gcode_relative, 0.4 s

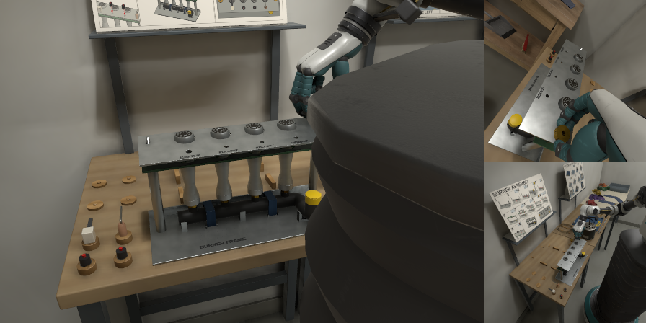R 363 -283 194, -1 -1 -100, 60 80 -1, 18, tips 14 31 123, 24 63 125, 7 64 125, -10 40 63, -21 39 57. Base. Camera 52 248 393, 62 -65 -44, -73 -68 -2

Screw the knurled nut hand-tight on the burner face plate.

G91 G1 X0.3 Y0.9 Z0.1 A0.3 B0.1 C-37.8 S3.0
M100 (ring) 0.1 -0.1 -2.8
M100 (little) -0.5 0.3 -2.2
